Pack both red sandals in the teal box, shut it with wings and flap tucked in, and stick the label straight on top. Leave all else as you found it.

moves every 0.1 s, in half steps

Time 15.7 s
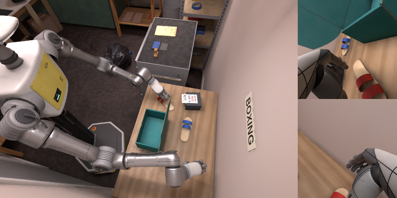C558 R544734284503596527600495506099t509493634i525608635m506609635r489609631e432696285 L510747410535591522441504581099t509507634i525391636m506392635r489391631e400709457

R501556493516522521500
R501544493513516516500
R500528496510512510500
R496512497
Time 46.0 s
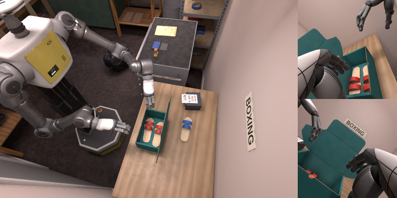C558 R445719332552585489583447484095t510495634i525607635m507606635r488607632e319726339 L485719380501598482490518598088t510501634i525397636m507397635r489396631e433698478

B493520478
R496500495
hold
hold
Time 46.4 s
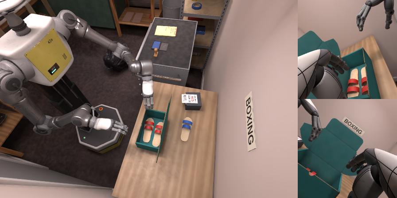C558 R442719331551585488583447481095t510495634i525607635m507606635r488607632e316726345 L484719378501598483492517598088t510501634i525397636m507397635r489396631e435698479

hold
hold
hold
hold
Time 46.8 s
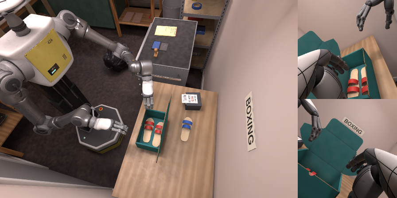C558 R442719332551585488583447481095t510495634i525607635m507606635r488607632e316726345 L484719379501598482492518598088t510501634i525397636m507397635r489396631e435698480

hold
hold
R513488502501496496500t500502500i500498500m500498500r500499500 L497502500497496498500i500501500m500502500r500502500
R533476506500490490500t501505500i500495500m500495500r500496500 L496508502492490497500t501496500i500505500m500505500r500506500
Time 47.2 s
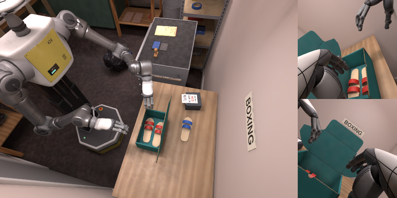C558 R445718332554584489582445483093t510496634i525605636m507605635r488607632e317726344 L484720378502598481490519598087t510501634i525397636m507398635r489397631e434699480

R554464507500484483500 L495514504486484495500t501493500i500508500m500509500r500509500
R570456508501480478500t501505500i500496500m500495500r500496500 L497520505483480493500t502490500i500510500m500511500r500511500
R577448509502478477500t500501500i500499500m500499500r500496500 L498524503483476493500t502490500i500511500m500511500r500511500
R577446509501476474500t500506501i500497501m500498500r500496500 L497526500482476494500t502490500i500511500m500511500r500511500
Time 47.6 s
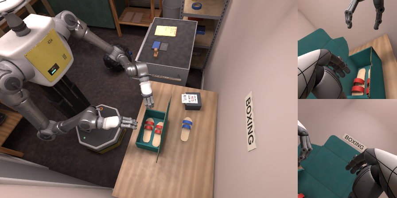C558 R461708334567575499574433495083t510501634i525601636m507600635r488601632e328724335 L484724378510595470476531592063t512490634i525410636m507410635r489410631e424707482

R577446509501476474500t500501500i500499500r500500499 L496526502481476492500t502491500i500504500m500505500r500505500
R577446509501478474500t500502500m500499500r500499500 L493524503481478492500t500497500i500504500m500504500r500504500
R577446509503478475500t500506500i500497500m500498500 L492526504481478492500t500497500i500503500
R580446508503478475500t500513500i500493500m500496500 L492528504481476492500t500499500i500502500
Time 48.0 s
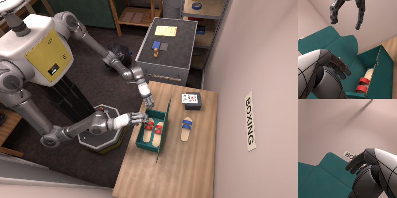C558 R479696336578561512561421506076t511506634i525598636m507599635r488600632e342718323 L484730378521589460463545581052t513484634i525416636m507416635r489415631e409717481

R580446508500478476500t500499500i500501500m500499500 L492528504481476492500t500493499i500504499m500503499
R576448507500478476500i500502500m500501500 L490526503483478493500t500498500i500501500m500501500e430528477
R560458506501482481500 L493522503486482495500e450518487
R541470505502488487500 L493516503491488496500i500499500e467510491
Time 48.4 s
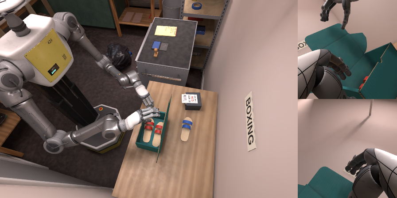C558 R494686338584549524547413513078t511504634i525599636m507599635r488600632e356708312 L483735379531583453454556569048t513481634i525417636m507417635r489416631e394723477

R521482505 L496508502495494497500t500501500m500499500e485506494
Le498502496
hold
hold
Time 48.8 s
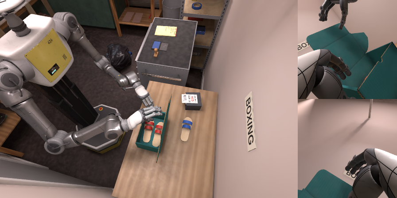C558 R496685338584547525545412513079t511504634i525599636m507599635r488600632e359706311 L483736379533582453454557568049t513482634i525417635m507416635r489416631e391724477

R514500498 L499504502e507498505
R532502493 L499512502e510496510
R547508489 L499522502e511494515
R554514487 L499530502e509496511
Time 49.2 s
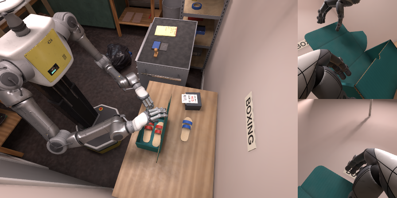C558 R503686336584547525545412513079t511504634i525599636m507599635r488600632e365703311 L483739379532582453454557568049t513482634i525417635m507416635r489416631e392723479

R544528490500500497500 L499526502e504500505
R526538494501500496500 L496518502e502500501
R511534498504500488500 Le501498498
R499524504507500480500 L496504502
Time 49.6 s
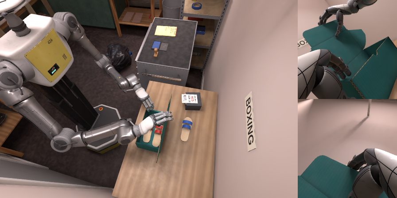C558 R510693334586543526541410512079t511503634i525599636m507599635r488600632e370701313 L483743379533582453454558568050t513482634i525417635m507414635r489416631e392723480

R491516509508500471500 Lm500503500
R487512511509502467500i500501500
R485512511509502467500t500505500i500498500m500498500r500496500 Lm500504500
R481512513510500468500t500511500i500494500m500497500r500495500
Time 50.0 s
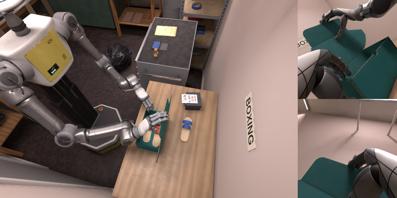C558 R507695336594518528517402505080t511503634i525602635m507598635r488598632e370706320 L482743379533582453454558567050t513482634i525417635m507414636r489416631e392723480

R474518513509500474500t501515500i500491501m500496500 Lm500505500
R466526513506500482500t500512500i500492501
R461532509503500490500t499504500i500493501m499500500 Lm499506499
R461540507t498496500i499493501m500501500
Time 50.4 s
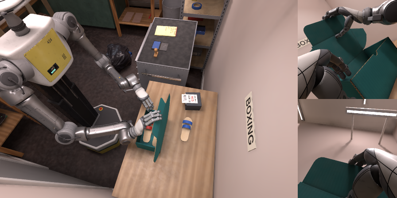C558 R501698339596505528505400501069t513515634i526606635m507595635r488597631e367709325 L482743379533582452454558567050t513482634i525417635m506414636r489416631e392723479

R464548502499500504500t499492500i499490501r500499500
R470552498499500509500t498490500m500503500r500500501 Lm500506499
R471546492496498517500i498488502r500501500
R472536487494498525500i498488502m500502500 Lm500506499
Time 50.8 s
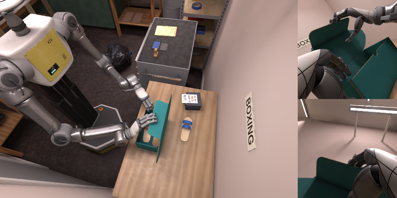C558 R493708339595514528514401505080t511504634i526602635m506599635r489599632e359713324 L483743379533581452454558567049t513482634i525417635m507416635r489416631e392723479

R474528484492500531500i498489501
R479522485491500533500 Lm500505500
R484522488490500535500i498491500
R489522492489500536500
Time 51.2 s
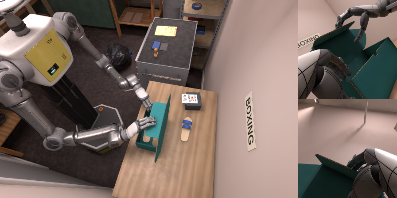C558 R490713337590535527534406510080t511503634i525598635m507600635r489600631e351713318 L482743379533581452454558567049t513482634i525417635m506416635r489416631e392723480

R494528491490500535500 L500504500
R503532490492500531500m500498500
R506530492494500523500m499496500
R509526494496500517500i500503500m499493500r500494501
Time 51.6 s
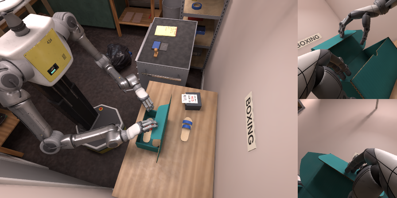C558 R489720335580555524553416516077t511503634i524591635m507602635r489604631e350710312 L483743379533581452454558567049t513482634i525417635m507417635r489416631e392723479

R507516497i501506500m499493500r500493501 Lm500505500
Ri501506500m499494500r500493501
Ri501504500r499493501
hold
R500502497t500498499i500503500m500502500r499496501 L500504503t500502500i500498500m500503500r500499500
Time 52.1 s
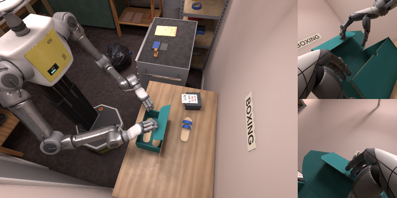C558 R490721335579557524554418517078t511503634i525598636m506596635r489601631e351710311 L483743379533581452454558567049t513482634i525417635m507417635r489416631e392723479

R493498483499500504500t499494499i500506500m501507500r499501501 L513492506497496498500t499505500i500495500m500498500r500495500
R486494461t499491500i500509500m501512500r499506501 L529478511490494493500t499508500i500491500m500493500r500492500
R480484434499498504500t498490500i500511500m501513500r499510500 L547454516485492487500t498510500i500489500m500487500r500489500
R480478414499498504500t499492499i500505500m500511500r499511499 L560438523482490484500t498511500i500489500m500486500r500489500
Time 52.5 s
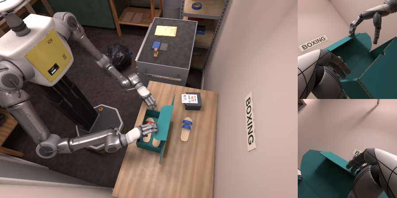C558 R488720326578558524556419518098t509494634i525608635m507607635r489608632e349705304 L489738381539576449455565561063t512489634i525408635m507411636r489408631e394723480

R488472403i500504499r499508499 L565432526480488483500t498511500i500489500m500487500r500489500
R500474404500500500500r499505500 L565434529481488482500t498511500i500489501m500488500r500489500
R510478404500502497500m499500500r500501500 L570438530481490482500t498511499i500489500m500488499r500489500
R519482405501504496500i500501500r501498500 L575444529482492484500t498510499i500492500m500489500r500491500
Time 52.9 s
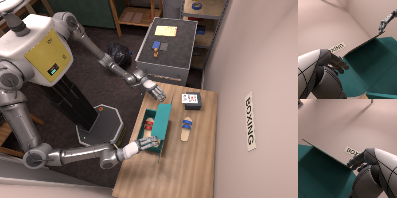C558 R487715305578558524555419518104t509490633i525613634m507614635r488616631e349692290 L505723386552562442460578548093t510503634i525393636m507394635r489393632e400721480

R531484409503504492500m500499500 L582450526483492486500t499507499i500494499r500493500
R538484412503506490500 L584454520485492487500
R549482424502508487500 L586456507487492488500
R556478442503508485500i500499500m500499500 L581458496488492489500
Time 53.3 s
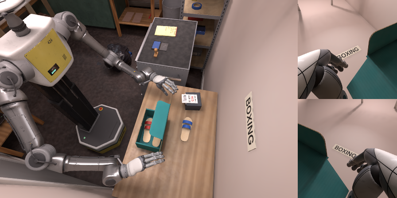C558 R496711285583551522549414514104t509489633i525613635m506613635r489614631e361684288 L524712389561550439465587536104t509510633i525387635m507387636r489387632e413714479

R552476468505508486500 L564468489491494491500
R541478490503506490500 L544476490493496495500
R520486502 L521486495
R504492505500502497500 L503492500498498499500
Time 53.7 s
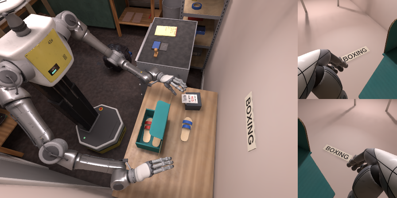C558 R505708280587544520543410510104t509490633i525612635m506613635r489614631e374682294 L535707387565544438468590531104t509510633i525387635m507387636r489387632e421709474

hold
R495498504500502500500
hold
hold
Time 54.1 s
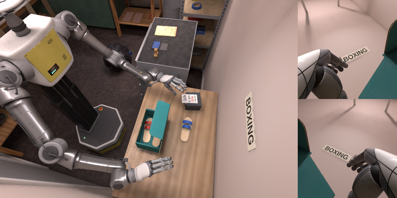C558 R505707280588544519543410510104t509490633i525612635m506613635r489614631e373682295 L535707387565544438468590530104t509510633i525387635m507387636r489387632e421710473

hold
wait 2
R497496505 L496498502
R497496505
hold
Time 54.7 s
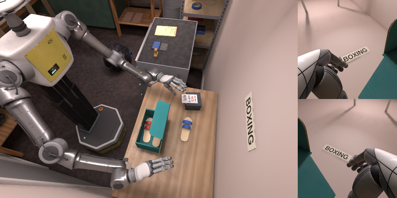C558 R505707280588544519543410510104t509490633i525612635m506613635r489614631e373683295 L535707387565544438468590530104t509510633i525387635m507387636r489387632e421710473

hold
R509496509 L505498493
R520496514 L512498484
R522498521 L512498477
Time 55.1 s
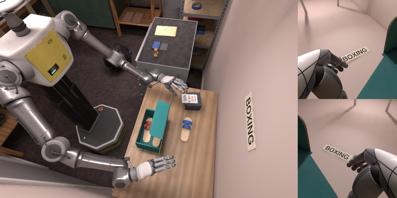C558 R508707281588544519543410510104t509490633i525612635m506613635r489614631e376682296 L536707385565544438468590530104t509510633i525387635m507387636r489387632e423709471

R514498525500500500500 L503498478
R490496527502500497500 L479494488497500498500
R463494525503500495500 L457494499493500495500
R446492528503500492500 L442494503492500494500
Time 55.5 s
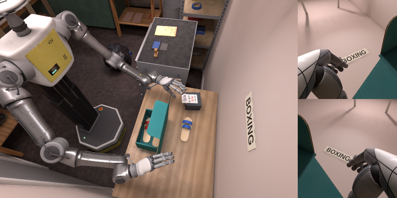C558 R505707286589542520541409509104t509488632i525612635m506613635r489614631e372685296 L532707382566541437470591528104t509511633i525387635m507387636r489387632e420711469

R446492535504500491500 L437494499492500494500
R452494540507500490500t500503501 L439494493489500495500
R457496543510500490500 L442496488487498498500t500497501
R461496548513500489500t500503501 L443500484486498500500
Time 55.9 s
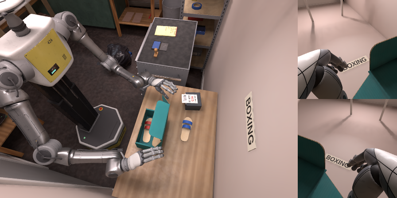C558 R495706294591535522535406504104t509489633i525612635m506613635r489614631e359693296 L519706380567535435472594521104t509511633i525387635m507387636r489387632e408717468

R466498552511500491500t500503501 L445500478486500500500
R473498555512500494500 L449498471484500501500
R484498557517500497500 L458498465485500504500
R496498551518498506500 L472500463488504513500
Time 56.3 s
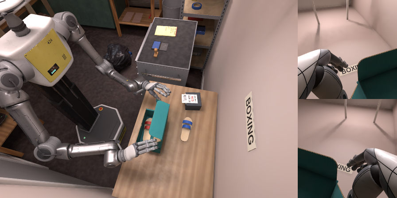C558 R490706304592530525532405496104t509491633i525612635m506613635r489614631e352702302 L510705375567529432471595512104t509509633i525387635m507387636r489387632e398721462

R507500542518494516500t500501500 L486500465493506524500
R517500532514490525500 L499500470499510529500
R521500522511488530500 L509500474505512531500
R523500516506486533500 L512500479512514531500
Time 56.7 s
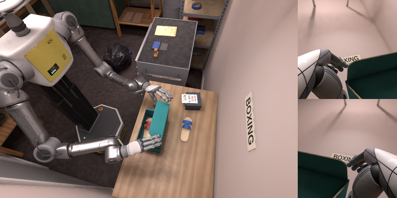C558 R494707311582544536550414488104t509491633i525612635m506613635r489614631e353701300 L509707366552544427451586516104t509509633i525387635m507387636r489387632e398720454

R521500515500486534500t500501500 L513502482517514532500e538484485
R520502514496486534500t500501500 L512502484519512528500t500501500e544480490
R516504516494488533500t500502500 L506504485523510523500
R503506520486490530500 L493508485527510517500e540482502
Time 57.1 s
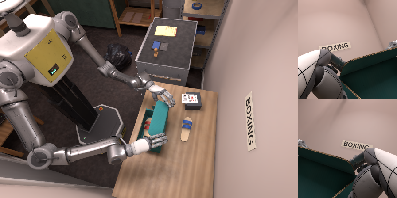C558 R497709314565564541571430497104t509491633i525612635m506613635r489614631e360686289 L510709362535564432438570534104t509510633i525387635m507387636r489387632e405716452

R489510526480490525500t500503500 L479512488529510511500e538486515
R478512531474490519500 L468512490529510504500e531490522
R471514534471490509500 L461516492528508495500e519494526
R465516532471494496500 L458516497523506482500e502504528
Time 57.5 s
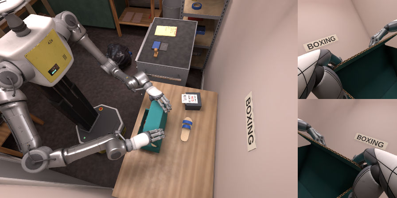C558 R493713319555577533578439513103t509493633i525612635m506613635r489614631e360679284 L505713360530577444439561551104t509511633i525387635m507387636r489387632e411715457

R463518528473496486500 L456518500517504473500e485512528
R461520524478496479500 L453522504509504470500e465520522
R459522520481498474500 L455524505503504468500i500502501e451524514
R461526514485498472500 L459530510499502470500t500499500i501504501
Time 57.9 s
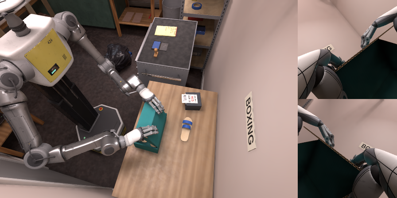C558 R484718323567572520567431527104t509493633i525613634m506613635r489614631e350692291 L495717361548572449457569558104t509511633i524385634m507387636r489387632e403719462

R461530507488498472500 L462532515496502470500t500498501
R463532500490500473500 L469534520495502472500
R463532496491502474500t500502501 L473534525494500474500i501503502
R472526495494502481500 L478526524497500480500
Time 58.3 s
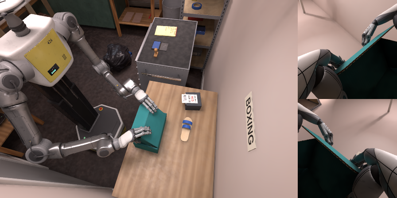C558 R477724322579559514553422533104t509493633i525613634m506613635r489614631e340704300 L489724365560559447472578555104t509510633i526385634m507387636r489387632e390724464

R479516495495500487500i500498501 L485518521498498486500
R490506497t500501500i500497501 Li499505502
Rt500499500i500499500
Rt499496500i500501500 L501502506500500500500
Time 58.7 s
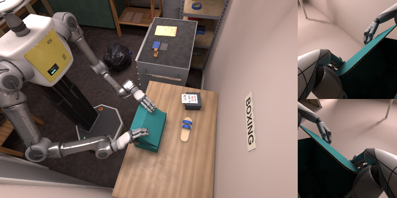C558 R475725321582556514549420535102t509493633i525611635m506613635r489614631e337706302 L488725367563556447475580555104t509510633i525388635m507387636r489387632e386725465

Lt500498500
hold
Rt500499500 Lt500499500i499503501
R499498502
R502500501 Lt500501500
